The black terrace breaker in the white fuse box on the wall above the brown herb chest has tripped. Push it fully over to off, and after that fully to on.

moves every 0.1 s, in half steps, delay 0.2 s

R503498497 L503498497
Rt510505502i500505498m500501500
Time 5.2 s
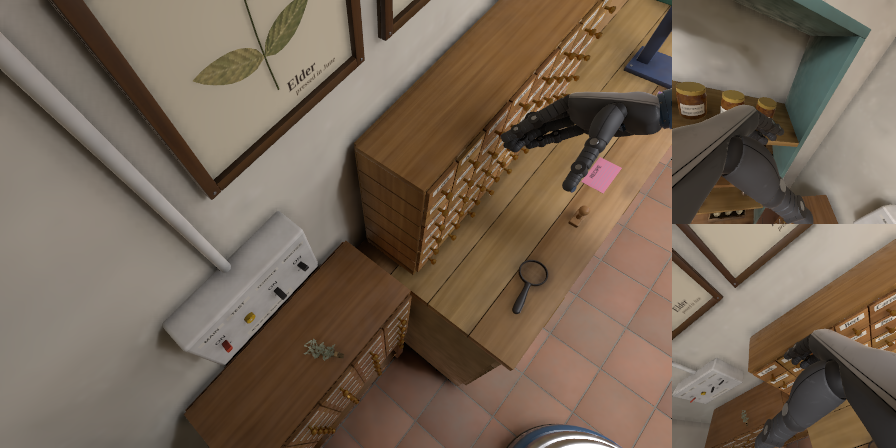C562 R575666364424543452461528588136t521485675i530648677m506649678r482650673l460647646e720693326 L488626194435560547559500581136t521515675i530352677m506351678r482350673l460353646e554533098

Rt552537501i502521490m500513498r500506498l500501499
Rt581580481i505540476m500532493r498517494l496506496
Rt567613452i507547466m500548483r495541479l491515490
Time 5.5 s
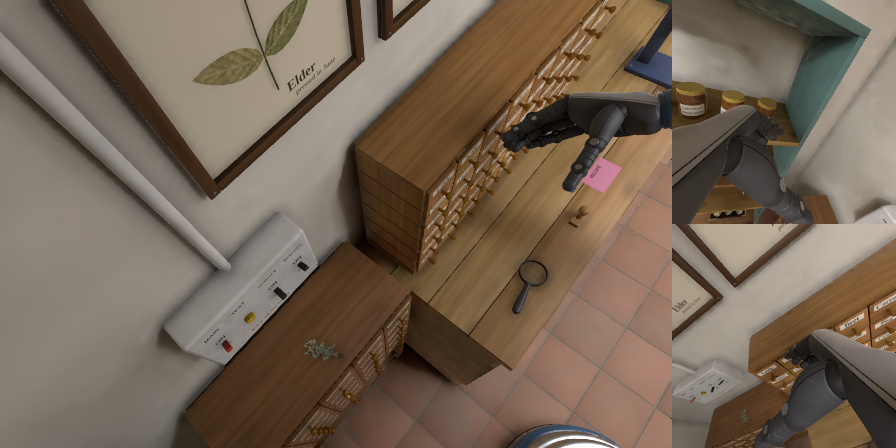C562 R575666364424543452461528588136t524485676i530649677m506649678r482650673l460647646e720693326 L488626194435560547559500581136t521515675i530352677m506351678r482350673l460353646e554533098

Rt509617435i506532474m501549472r494540477l485526478
Rt472582451i503516485m501526482r495531476l487522479
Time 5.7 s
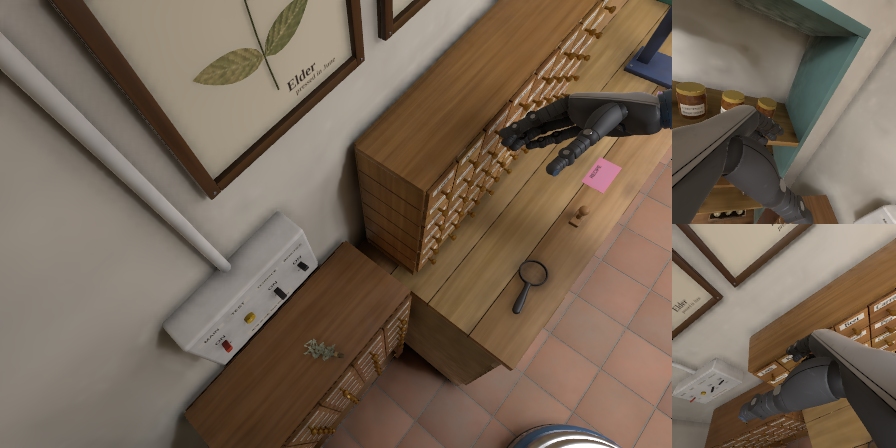C562 R575666363424543452461528588122t579524674i532668668m505666676r482658670l460646646e720693326 L488626194435560547559500581136t521515675i530352677m506351678r482350673l460353646e554533098

Rt474536478i501507492m500513488r498513488l493511488
Rt487508497i501504495m500501499l497505494
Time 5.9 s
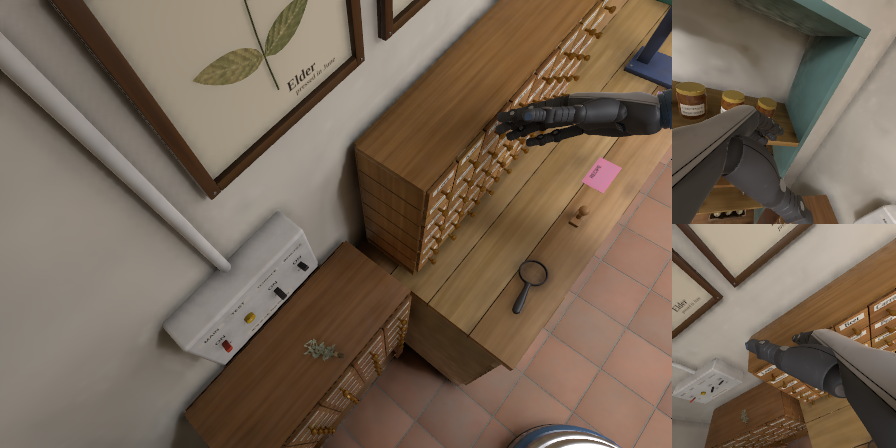C562 R575666364424543452461528588070t610608630i536694649m506703659r477690653l451661636e720693326 L488626194435560547559500581136t521515675i530352677m506351678r482350673l460353646e554533098

Rt497492511i502491508m500466522r501483514l499499500
Rt489483519i504481516m501385523r505414531l503465519
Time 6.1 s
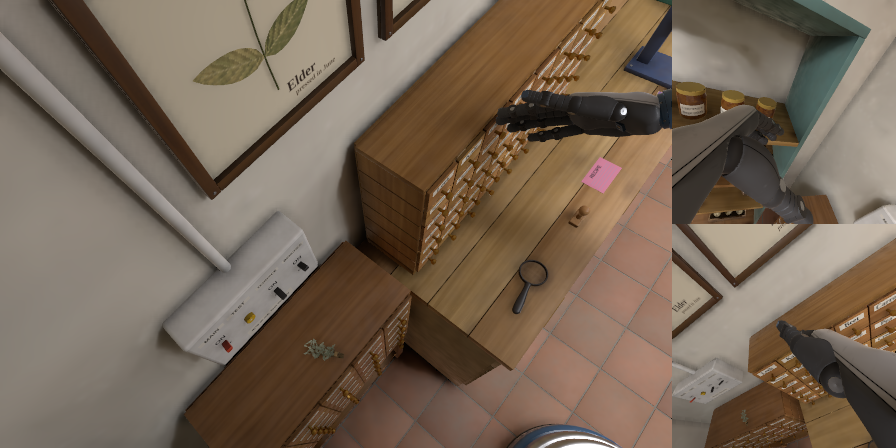C562 R575666364424543452461528588041t586644607i537699644m506713650r475702642l445669628e720693326 L488626194435560547559500581136t521515675i530352677m506351678r482350673l460353646e554533098

Rt478476521i503469521m501353464r509361489l516406508
Rt467477514i502476514m501396419r509383427l523392458
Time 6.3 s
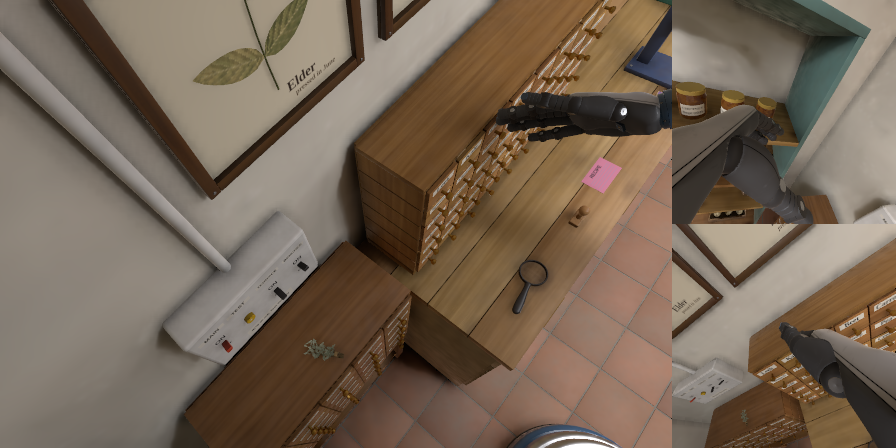C562 R575666364424543452461528588035t582642612i538693649m506703659r476698646l445668629e720693326 L488626194435560547559500581136t521515675i530352677m506351678r482350673l460353646e554533098

Rt476487505r504449416l515434430
Rt489493501i501498500m501497473r501495454l510484452
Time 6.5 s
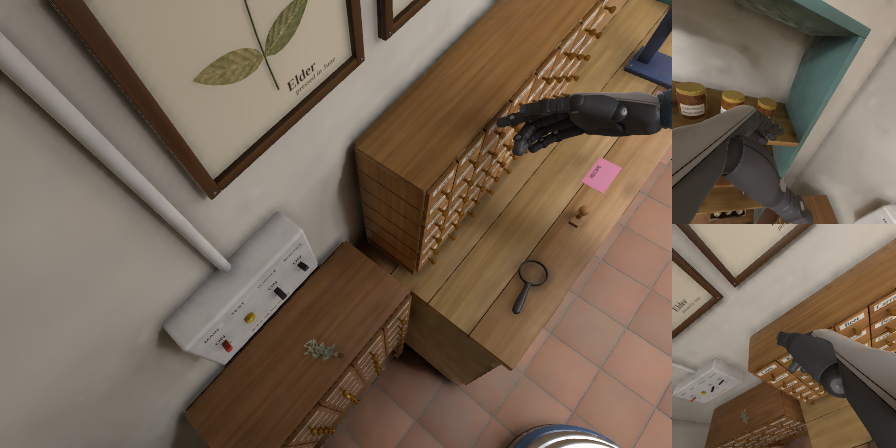C562 R575666363424543452461528588000t575631624i540679661m507623678r479638672l448643646e720693326 L488626194435560547559500581136t521515675i530352677m506351678r482350673l460353646e554533098

Rt498496501i500499499m500500490
Rt500499501i500500499m500502493l501501497
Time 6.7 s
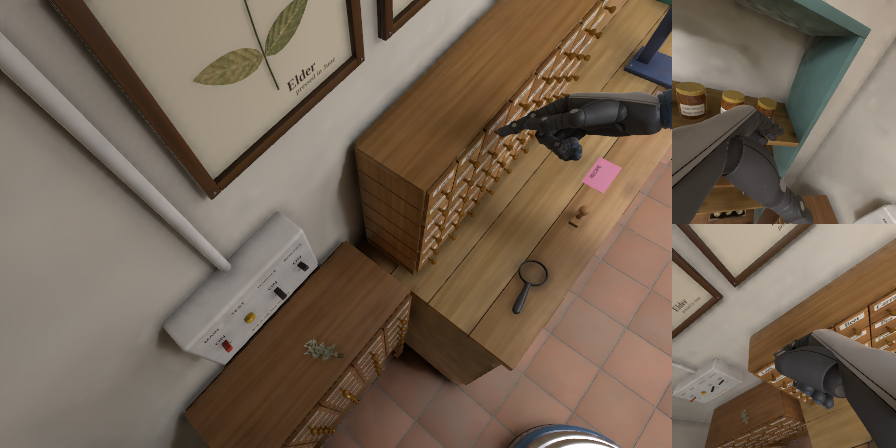C562 R575666363424543452461528588000t552616633i540657674m507555609r485552609l463555612e720693326 L488626194435560547559500581136t521515675i530352677m506351678r482350673l460353646e554533098

R495494490t500499501i501504497l501500497
R485488477t500499500i501506496l500500497
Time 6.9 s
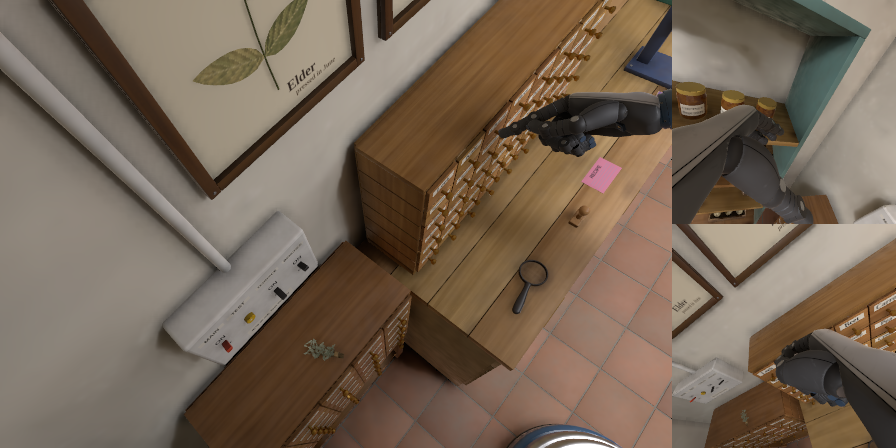C562 R575666363424543452461528588000t547612634i540652676m508555595r486553584l469552583e720693326 L488626194435560547559500581136t521515675i530352677m506351678r482350673l460353646e554533098

R469480459500502497500l500500497
R454474440500504497500
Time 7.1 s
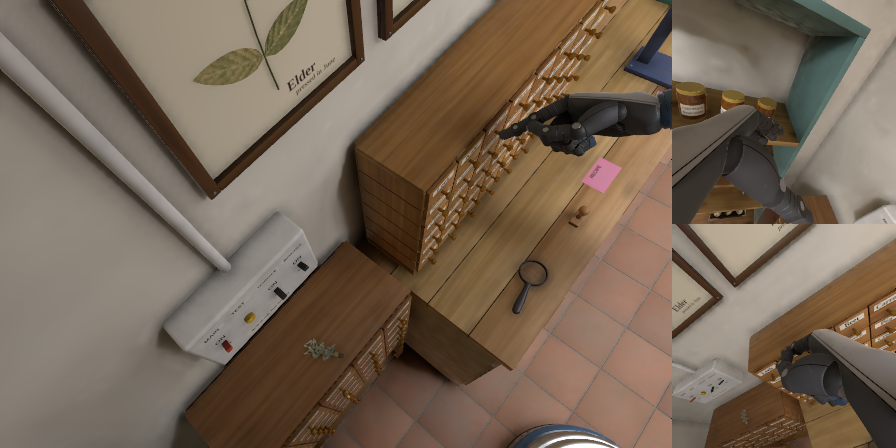C562 R575666363424543452461528588000t547612635i540650677m508557591r486553584l469552581e720693326 L488626194435560547559500581136t521515675i530352677m506351678r482350673l460353646e554533098

R437468423498506496500l500501498e424502506
R423470409500508494500e404506503
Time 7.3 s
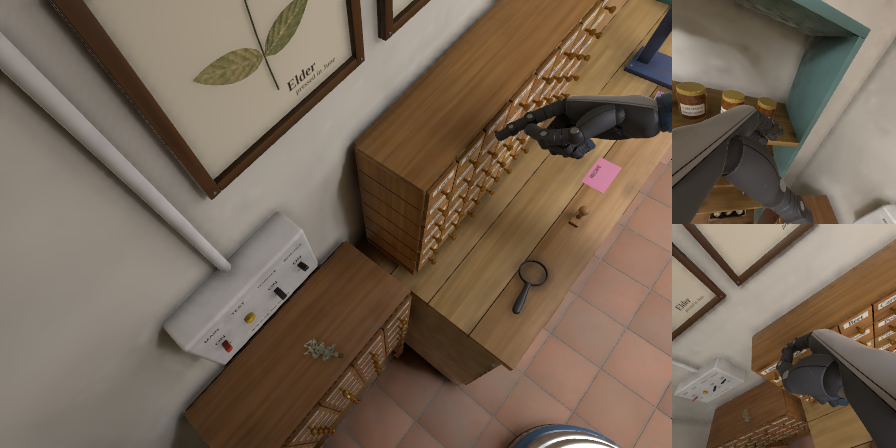C562 R572664360424544452461528588000t547611634i541654674m508557591r486553583l469552579e718693327 L488626194435560547559500581136t521515675i530352677m506351678r482350673l460353646e554533098

R411474401500508494500e389504498
R406482400498510493500e384502491
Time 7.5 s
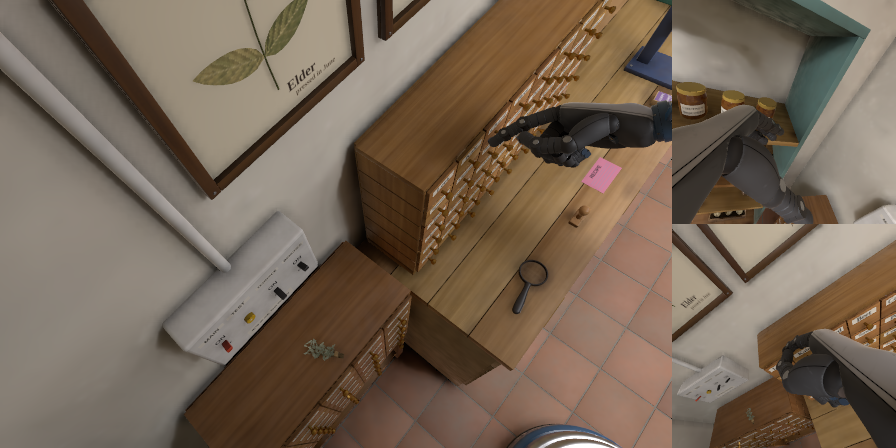C562 R566661353423544454463529588000t547611634i541656673m508557591r486553583l469553578e712693327 L488626194435560547559500581136t521515675i530352677m506351678r482350673l460353646e554533098

R405492404498512493500e381504483
R404500406500514494500e379506476
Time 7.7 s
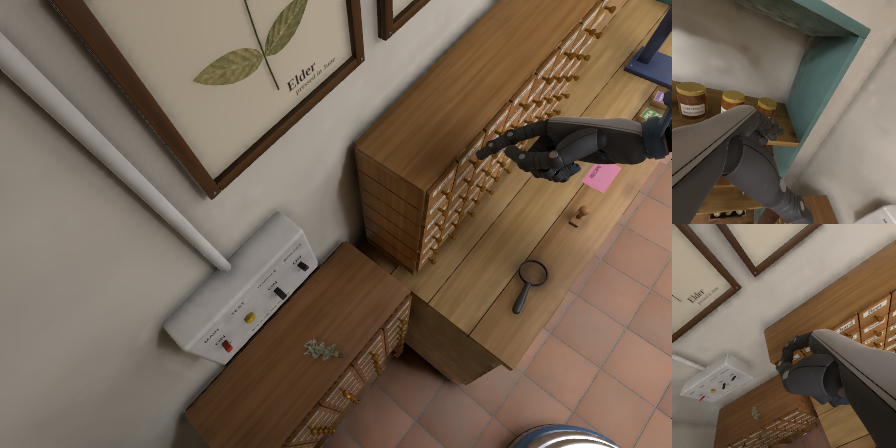C562 R557659343423546456467530589000t547611634i541656673m508557591r486553583l468553577e701694327 L488626194435560547559500581136t521515675i530352677m506351678r482350673l460353646e554533098

R404508409498514496500e379508466
R402514412498516496500e383506459
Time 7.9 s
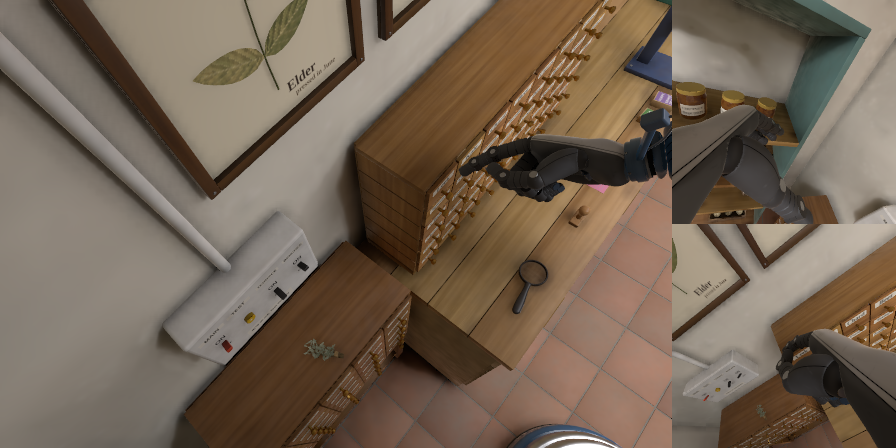C562 R547658334422547458471532590000t547611634i541656673m508557591r486553583l468553577e689694326 L488627194435560547559500581136t521515675i530352677m506351678r482350673l460353646e554533098

R401522416500516497500e388506450
R401530419501516498500e402492462
